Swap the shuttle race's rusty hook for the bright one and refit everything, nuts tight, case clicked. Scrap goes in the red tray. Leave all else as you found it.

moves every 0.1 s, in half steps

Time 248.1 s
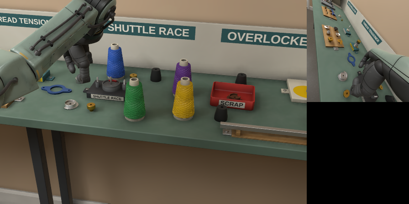C530 R450613485500600500450500587024t522526629i522587631m508553589r487548579e422571391

R494536500500498500500
R500518500
hold
hold
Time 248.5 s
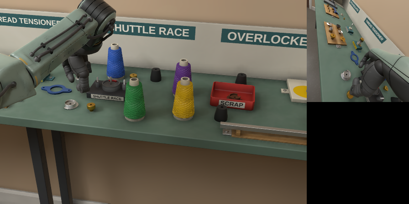C530 R449618485500600500449500586024t522526629i522587631m508553589r487548579e421572390

hold
hold
R492506495500498500500
R481514489500494500500
R479526487500492500500
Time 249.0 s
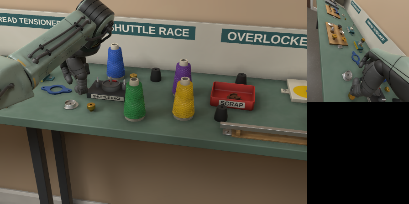C530 R447619483500600500447500585024t522526629i522587631m508553589r487548579e420572389

R479536487500492500500
R487536493500494500500
R496530498
R500524500
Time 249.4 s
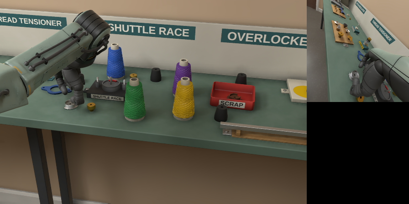C530 R444627482500600500444500583024t522526629i522587631m508553589r487548579e419572387

R500522500
R500512500
hold
hold
Rt500504500i500496500
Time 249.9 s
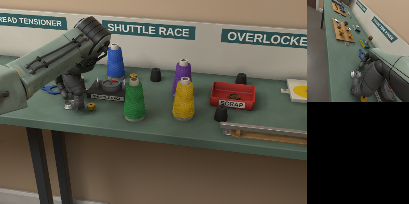C530 R444630482500600500444500583024t522526629i522587631m508553589r487548579e419572387

Rt500505500i500495500
Ri500495500
Ri501495500
Rt500502500i501495500
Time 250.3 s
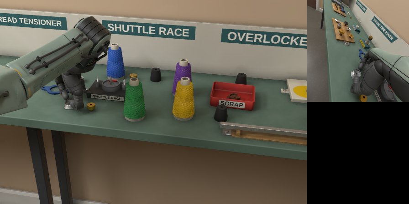C530 R444630482500600500444500583017t522531629i523581631m508553589r487548579e419572387

Rt500502500i501495500
Rt500503500i500495500
Rt500499500i500499500
Rt500502498i500497498m500500499r500500499
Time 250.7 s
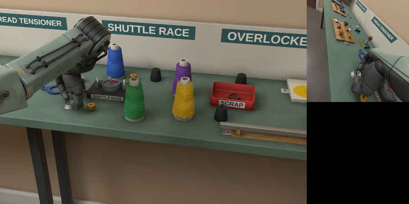C530 R444629482500600500444500583014t522532629i523577631m508553589r487548579e419572387

Rt501506497i501494496m500500496r500500497
Rt501509497i502492496r500500496
Rm500500496r500500496
Ri502489496m500500496r500500497
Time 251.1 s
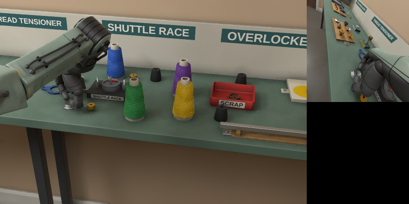C530 R444630482500600500444500583013t523533629i524578631m508553585r487548575e419572387

Rm500500496r500500497
Rm500500496r500501497
hold
Rt500508496m500500496r500501497
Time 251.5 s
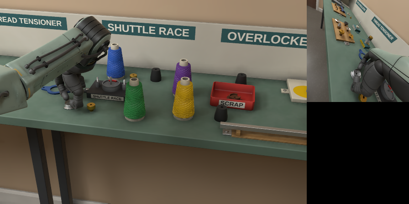C530 R444629482500600500444500583013t523533629i524577631m508553580r487549572e419572387

R500494500
R500484500m500501497r500501497
R500466500
R502448502500502502500
